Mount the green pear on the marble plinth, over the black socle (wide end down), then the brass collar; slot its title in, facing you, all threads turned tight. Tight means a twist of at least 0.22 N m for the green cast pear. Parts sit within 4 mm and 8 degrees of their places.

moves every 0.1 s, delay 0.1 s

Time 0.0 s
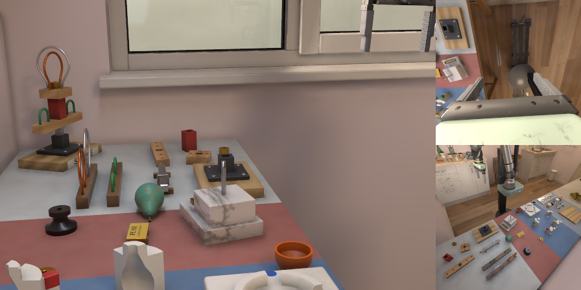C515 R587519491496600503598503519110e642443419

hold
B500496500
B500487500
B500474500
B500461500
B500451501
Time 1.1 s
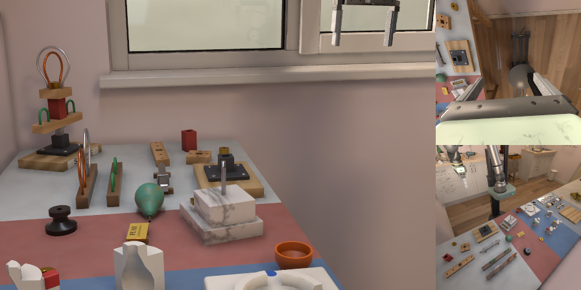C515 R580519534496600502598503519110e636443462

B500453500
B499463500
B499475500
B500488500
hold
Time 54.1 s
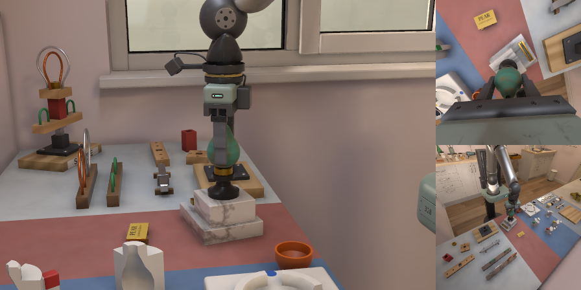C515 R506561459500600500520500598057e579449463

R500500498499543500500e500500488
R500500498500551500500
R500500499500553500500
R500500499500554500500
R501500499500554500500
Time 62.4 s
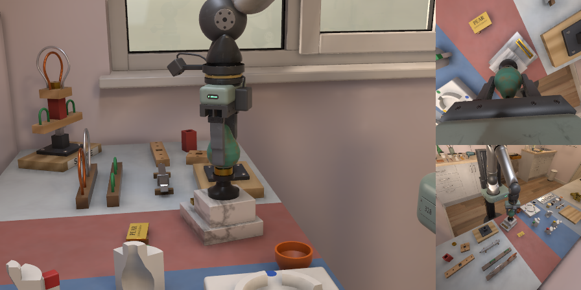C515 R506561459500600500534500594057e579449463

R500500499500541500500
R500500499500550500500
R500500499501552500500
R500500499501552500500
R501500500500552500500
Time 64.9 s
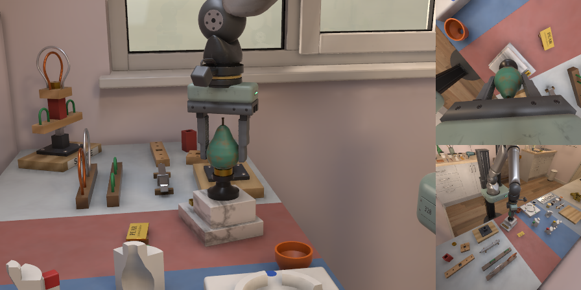C515 R506562459500600500412500548057e577454431

R501500498500545500500
R501500499500538500500
R501500499500532500500
R500500499500526500500
R500500499500520500500
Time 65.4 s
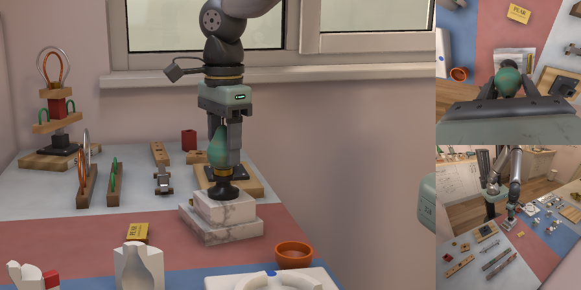C515 R506562458500600500463500593057e576457424

R500500499500516500500
R500500499500512500500
R500500500500508500500
R500500500500505500500
hold
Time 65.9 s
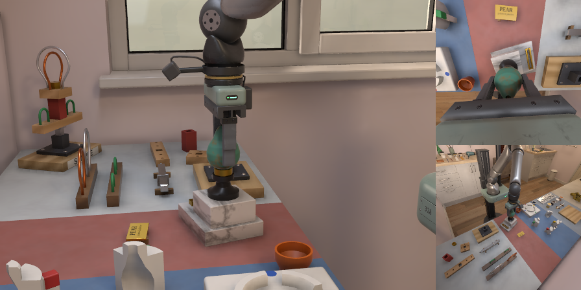C515 R506562458500600500479500598057e576458422

hold
hold
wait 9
R500500500500508500500
R500500500500513500500
R500500500500511500500
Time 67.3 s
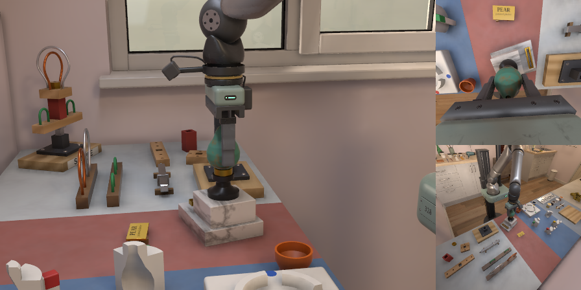C515 R506562458500600500487500599057e576459421

hold
hold
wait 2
R500500500500504500523
hold
hold
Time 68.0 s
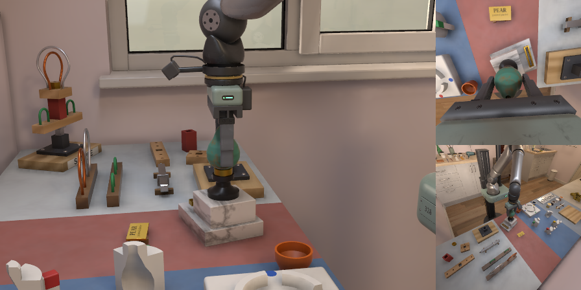C515 R506562458500600500491500600080e575459421

hold
hold
hold
R496495499500500499500
R489487498500500497500
R476487497501501494500
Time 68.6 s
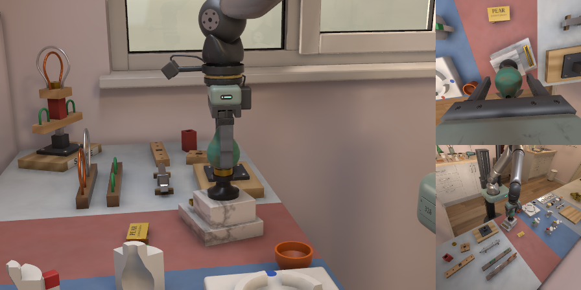C515 R505560458501600500492500600080e574460420

R463495495501501491500
R456504493500501488500
R455510493500501488500
R457515493501501489500
R460517493501501490500
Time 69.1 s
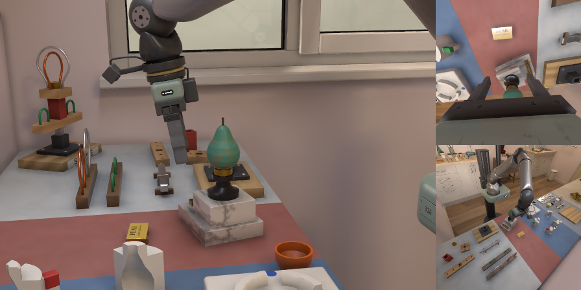C515 R483560454521598501494500600080e550482422

R464519494500501491500
R467520495500501491500
R472520496500501493500
R479519496500500495500
R486517497500500496500
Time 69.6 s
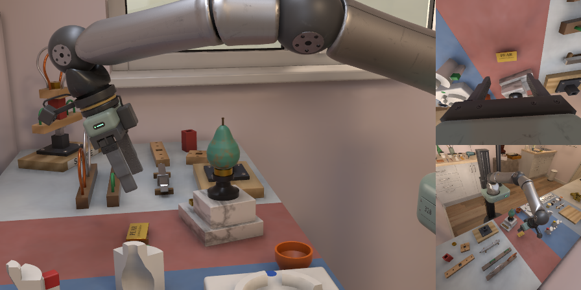C515 R466571452537593502496499600080e532509437

R492518498
R497513499500500499500
R499505499
hold
hold
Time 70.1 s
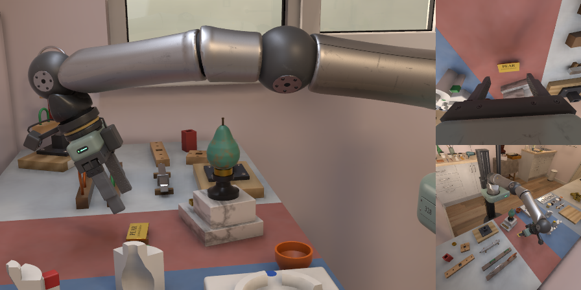C515 R463577451541591503496499600080e529517441

hold
hold
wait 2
R499500500
hold
hold
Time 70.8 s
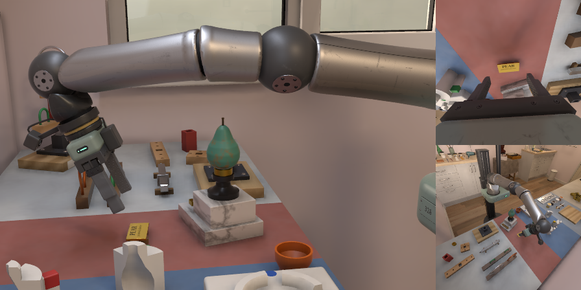C515 R462577451540591503496499600080e529518442

hold
R503509500499500500500
R506518501
R507522501
R506523500
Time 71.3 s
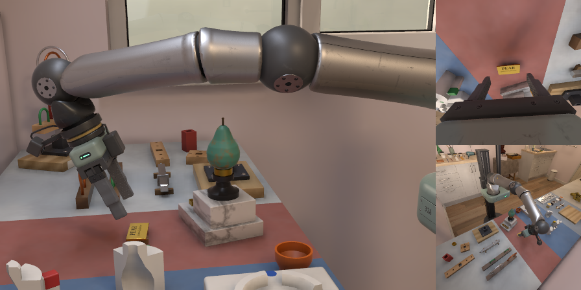C515 R464582451540591502496500600080e530517438

R506522500500500499500
R505518501
R503510500
hold
R500500500
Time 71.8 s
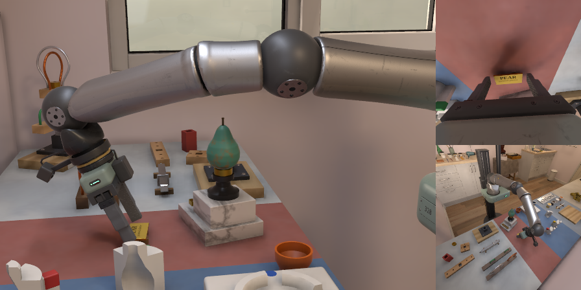C515 R467591451541591502496500600080e530518436

hold
hold
hold
R500500500500500500460
R500500500500500500460
R500500500500500500460
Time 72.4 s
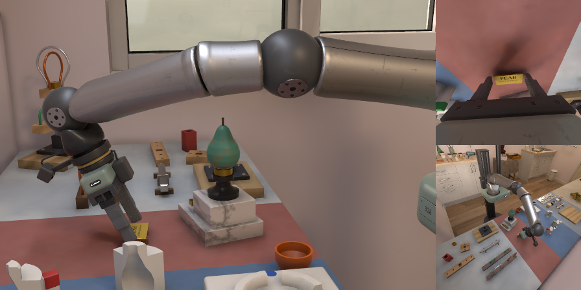C515 R467591451541591502496500600063e530518436

R500500500500500500490
R502493502496496500490e501495499
R506482505489491500490e503483502
R512475510480484501500
R518476515471476502500
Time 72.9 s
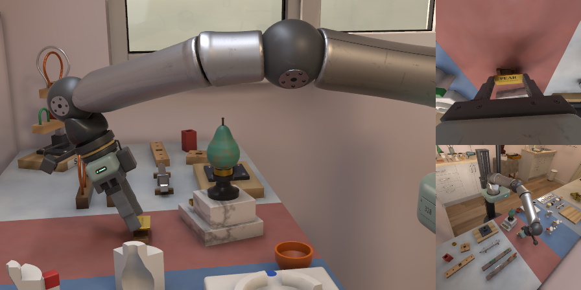C515 R469585454541591492482517597063e531511438

R521479517466472504500
R521483517464472507500
R521486517464472511500
R521488518464473514500
R522489518464474517500
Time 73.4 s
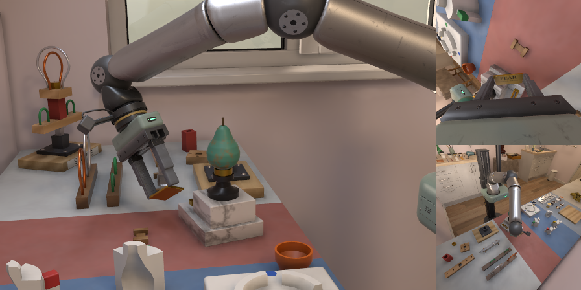C515 R481576463541580455433559545063e534496455

R521491518464476520500
R521492517465478522500e507494537
R521494516466480525500e507497535
R520496515468483526500
R518498513472487525500
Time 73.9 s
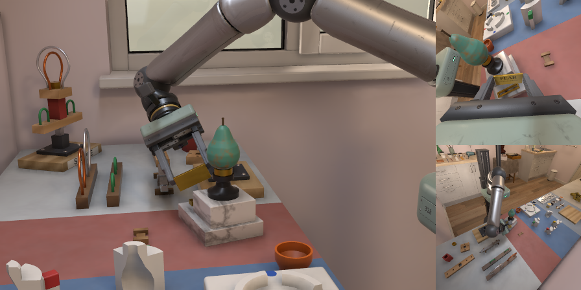C515 R493572472535556425407530479063e538492476

R516502510477490522500
R514505506482492518500
R510508503488495513500
R506509500493498507500
R503506498497499503500
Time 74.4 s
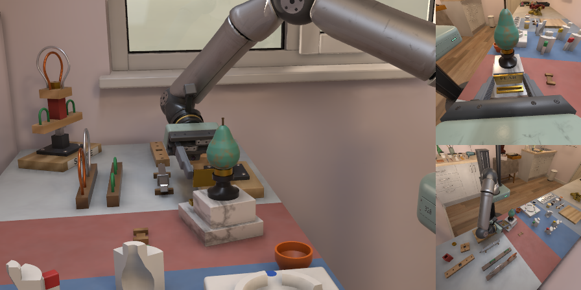C515 R499575475530541414407492464063e541495487

R501503499
hold
R500500500500500500500
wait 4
R499501501
R498503501
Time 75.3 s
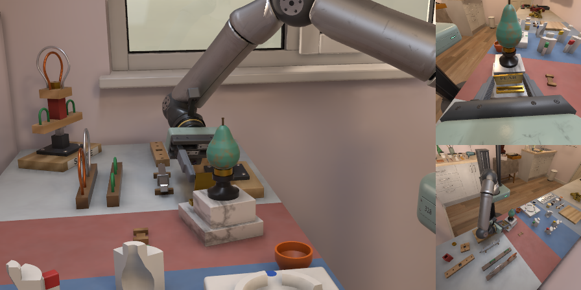C515 R499576475530541414407491463063e540495487

R497504501500499500500
R497504501
R497504502501499500500
R499504501
R500505500
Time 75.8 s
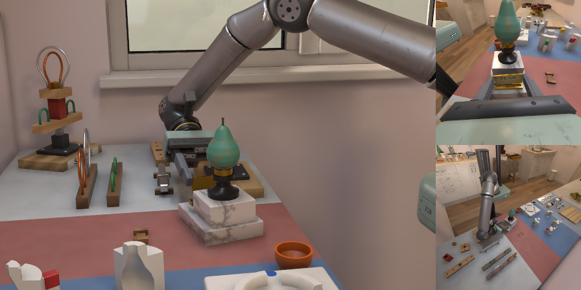C515 R498578476532542415408492462063e539498487

R500505500
R500504501
R501503501
R501502500
R500503500501500497500
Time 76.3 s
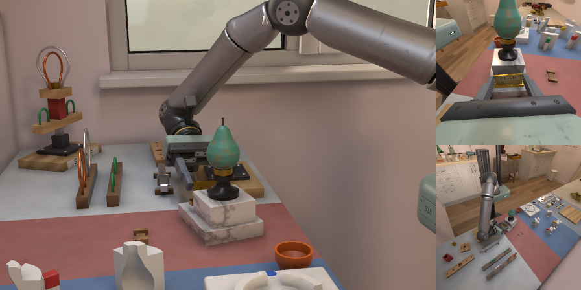C515 R498580476531541415408491462063e539499488

R499504500503500494500
R499504499502500495500
R499505500501500497500
R499504500
hold
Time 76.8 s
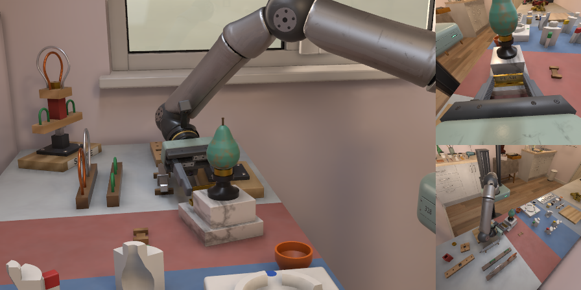C515 R498582476535541416408500462063e537502487

hold
hold
hold
R500500500500500500500
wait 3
R500500500500500500521
R499501500
R499502500501500501500
